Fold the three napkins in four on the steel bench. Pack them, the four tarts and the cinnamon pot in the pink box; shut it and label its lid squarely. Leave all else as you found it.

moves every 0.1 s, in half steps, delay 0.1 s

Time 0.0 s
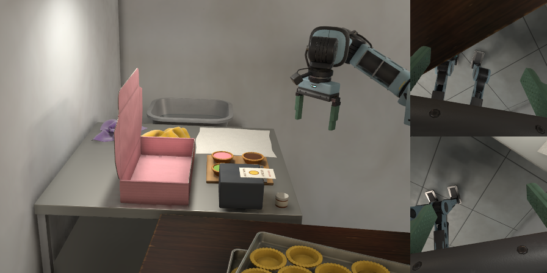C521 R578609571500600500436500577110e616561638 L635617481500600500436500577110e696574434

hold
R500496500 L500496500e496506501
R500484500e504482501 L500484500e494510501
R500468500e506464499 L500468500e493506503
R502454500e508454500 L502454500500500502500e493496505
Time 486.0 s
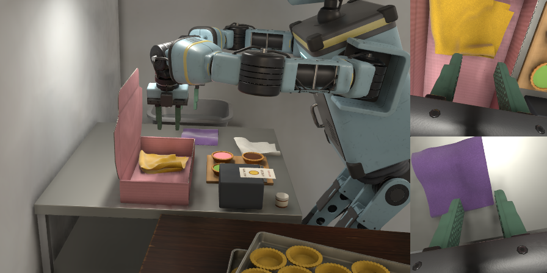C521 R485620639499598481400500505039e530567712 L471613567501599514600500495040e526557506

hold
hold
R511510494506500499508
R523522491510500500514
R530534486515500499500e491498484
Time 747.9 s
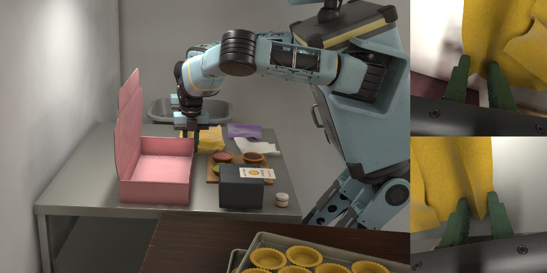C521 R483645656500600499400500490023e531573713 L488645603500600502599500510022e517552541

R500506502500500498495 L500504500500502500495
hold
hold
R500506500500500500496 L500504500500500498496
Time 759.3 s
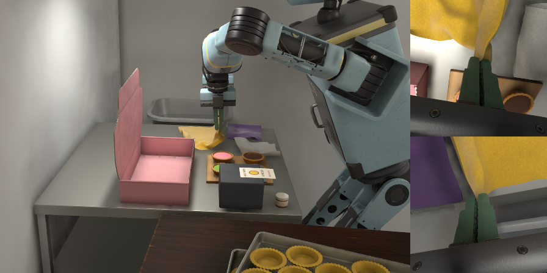C521 R513627659507600498400507505002e542563729 L510626606507600502600493495002e521538536

hold
hold
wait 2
R494490501 L492490500
R485480501499500504500 L484480500499500504500
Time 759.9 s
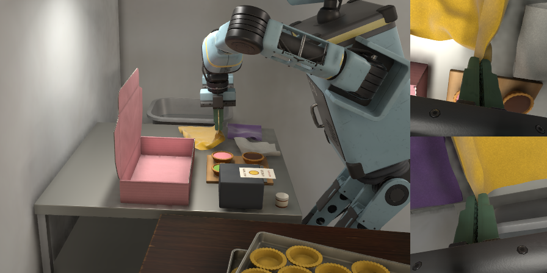C521 R513627659507600498400507505002e542563729 L510626606507600502600493495002e521537537

R478472499501500506500 L477472501499500506500
R471466500501502506500e497480495 L473468500501500506500
R467462501500500508500e497474493 L467462501500500508500
R465460502500500508500 L463458500500500508500
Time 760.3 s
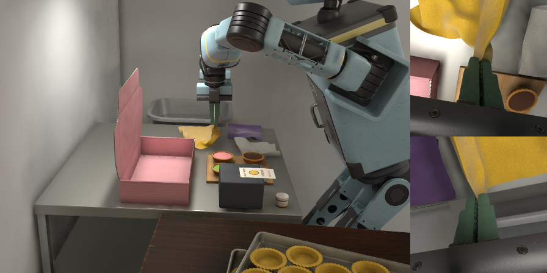C521 R507620659502600498400502505002e542558728 L505620606503600502600498495002e522534536

R463458502500500508500 L463458502500500508500
R461458502500500508500 L463460502500500508500
R463460500500500508500 L463460502500500508500
R465462501500500508500 L463462502500500508500e507484504
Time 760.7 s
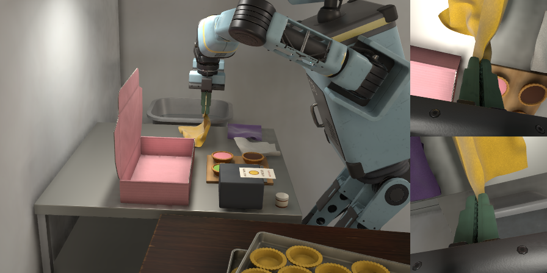C521 R500612660497600499400497505002e541555727 L498612607497600502600503495002e523531536

R465464502500500508500 L465464501500500508500e507484506
R465464502501500506500 L465464501500500508500e507486506
R463464500501500506500 L463464502501500506500e505490507
R465466501501500506500 L463466502501500506500
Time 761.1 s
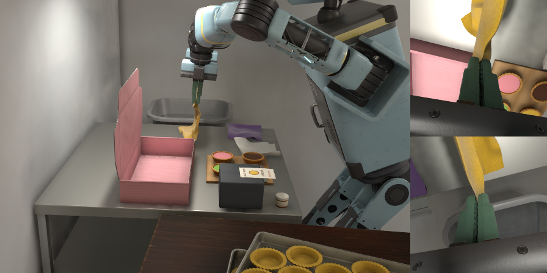C521 R491603660491600499401491505002e539552724 L489603607491600502599510495002e525528537

R463464502500500508500 L463464502501500506500
R463466502501502506500 L465468501499500506500
R465470501501500506500 L465470501501500506500
R467474501501500506500e495482487 L465474502501500506500
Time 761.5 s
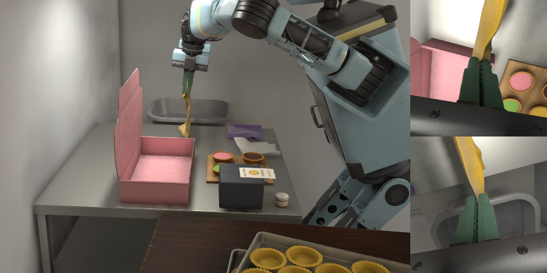C521 R483596660486599499401486505002e538549721 L481596607486599502599514495002e525527539

R469480501501500506500 L467480501
R469484501 L471484502499500506500
R471492502499500504500 L471492500501500506500
R473494500501500506500 L471494500501500506500
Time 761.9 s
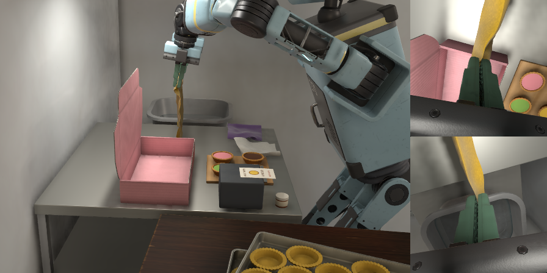C521 R477592661483599500402483505002e537547719 L475592608483599502599517495002e525527541

R473496500501500506500 L473496500501500504500
R473496500501500504500 L475496503499500504500
R475496503501500504500 L475498503499500506500e499502514
R477498501501500506500 L475498501501500506500e500500510
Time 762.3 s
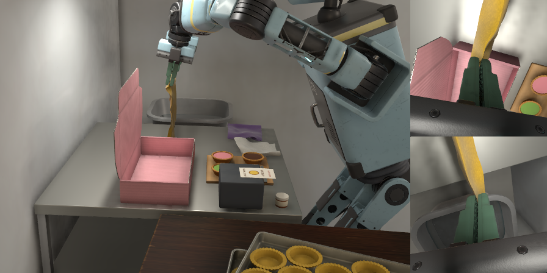C521 R471591661479598500402479504002e535547716 L468591608480598502598520495002e524529544

R479498502 L478496499e498502508
R482496500499500504500 L482496500501500504500
R485498501 L487500501
R490502500500500502500 L491502502
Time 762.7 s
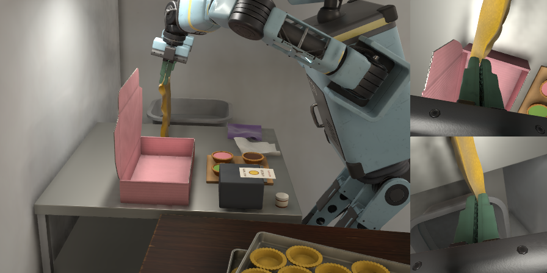C521 R467590661476597500403476505002e534547715 L464590608477597503597523496002e524529545

L496498501
L498498500
hold
hold
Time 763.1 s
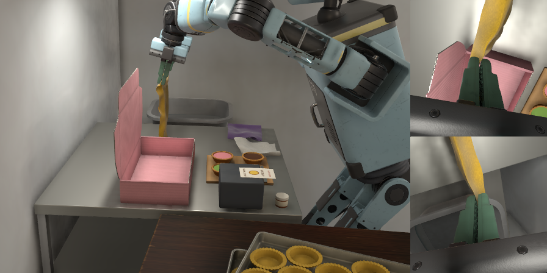C521 R465590661476597500403476505002e534547715 L463590608476597503597524496002e523530545

hold
hold
hold
hold
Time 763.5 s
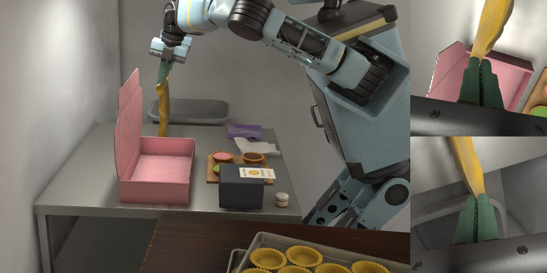C521 R465590661476597500403476505002e534547715 L463590608476597503597524496002e523530545

hold
hold
hold
hold
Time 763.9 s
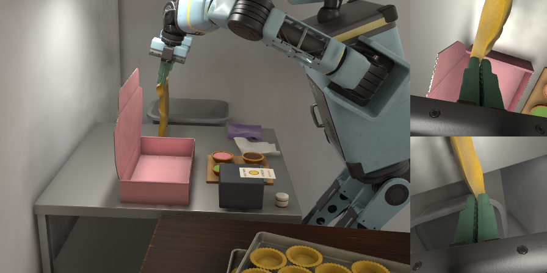C521 R465590661476597500403476505002e534547715 L463590608476597503597524496002e523530545

hold
hold
hold
hold
hold
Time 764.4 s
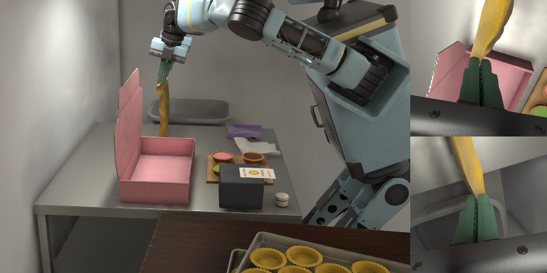C521 R465590661476597500403476505002e534547715 L463590608476597503597524496002e523530545

hold
hold
R504502501 L504504499
R510506502 L511508498
R514510501 L515510497
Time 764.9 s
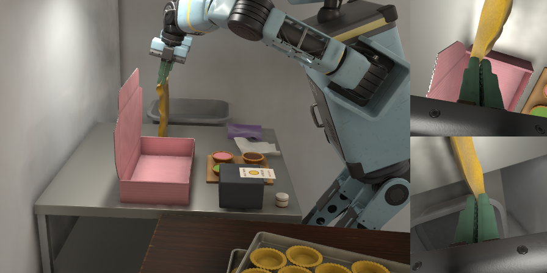C521 R466591661476597500403476505002e534547715 L463590608476597503597524496002e524530545

R518512500 L519510498
R520512500 L519512498
R520512500 L519512498
R520510500 L521510498
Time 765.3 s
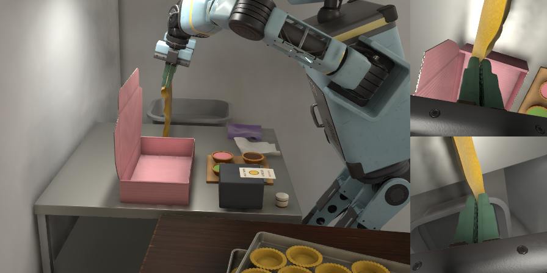C521 R470593661475597500403475505002e535548717 L467593608476597503597524496002e524529543

R523510499 L523508499500500502500
R525508499500500502500e511496515 L525508499e508486492
R525506499501500504500 L527508500500500502500
R527506500 L527508498499500504500
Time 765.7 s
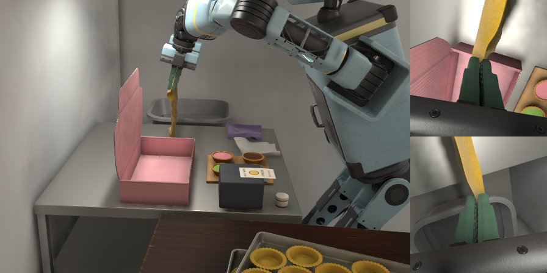C521 R474595661475597500403475505002e537549720 L472595607475597503597525496002e525527540

R527508500500500502500 L527508500
R527508500500500502500 L527508500500500502500
R527510498 L527508500
R529512498 L529510498
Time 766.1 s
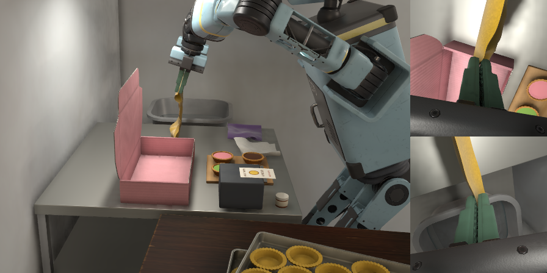C521 R480597661473596500404473504002e540549724 L478596607473596503596527495002e526525538

R529514498 L529514498
R531516499 L531518499e507490495
R531518499 L531520499
R531518501 L531518499
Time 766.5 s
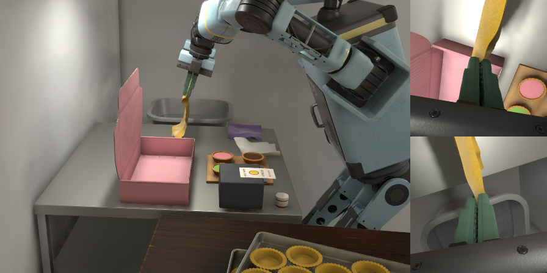C521 R487600661473596500404473504002e542550726 L484599607473596503596527496002e527523536

R527518500e510498510 L527516500
R521514498e508500510 L523514499
R515508499e505500505 L516510500
R508506500500500500500 L508506500
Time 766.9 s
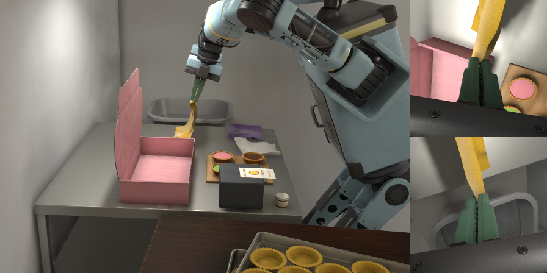C521 R493604660473596500404473504002e544551729 L490603606473596503596527495002e528523536

hold
R500504500
hold
hold
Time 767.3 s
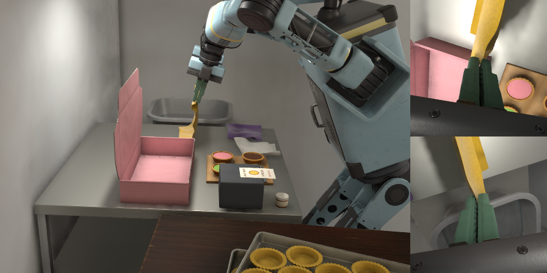C521 R493604660473596500404473504002e544551729 L491604607473596503596527495002e528522536

hold
hold
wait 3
R508508500 L508508500
R516516500500500498500 L516516500500500498500
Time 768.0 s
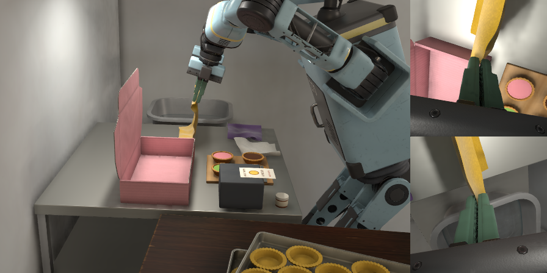C521 R494604660473596500404473504002e544551729 L491604607473596503596527495002e528522536

R525522499501500496500 L523522499501500496500
R527524500499500494500 L527524500499500494500
R527528498500500492500 L529528500500500492500
R527530498500500492500 L529530500500500492500
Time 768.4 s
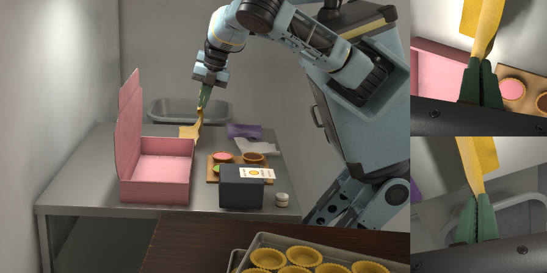C521 R499609660476597500403476504002e544553730 L496608606476597503597524495002e527524536

R527528498500500492500 L527530498500500490500
R527528500498502489500 L525528497500500490500e496508501
R525528499499500487500 L525526499500500490500
R525528499499500487500 L524528501499500487500
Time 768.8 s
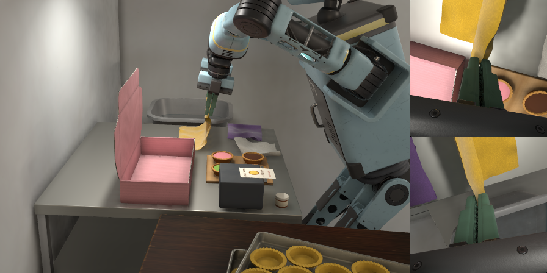C521 R505616660484599499401484505002e544557731 L503616606484599503599516495002e526527536

R520528500501500486500 L520528500499500485500
R516528500501500486500 L516526500499500485500
R513526499499500485500 L513524499499500485500
R510524500499500485500 L513524499499500485500
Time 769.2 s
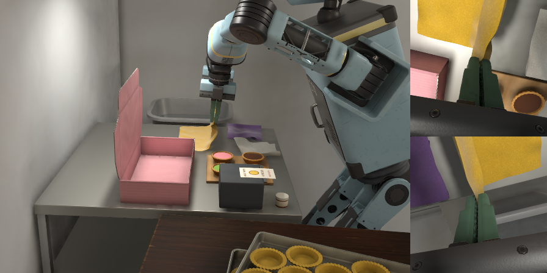C521 R509621659493600499400493505002e544559730 L506621606494600502600506495002e524530536

R510522500499500485500e493502492 L510524500500500484500
R508520500500500484500e493504494 L508522500501500484500
R506520499500500484500e492510492 L506520499501500484500
R504520499500500484500 L504520499499500485500
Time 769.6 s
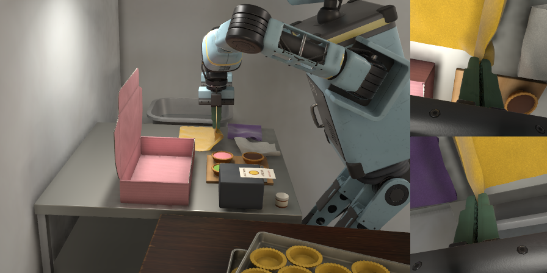C521 R511626660505600499400505505002e542561729 L508626606505600502600495495002e521536536

R500518500499500485500 L498516500499500485500
R496520501499500485500 L496520501500500484500
R487516501499500485500 L485516501500500484500
R480514500499500485500 L480516500499500485500
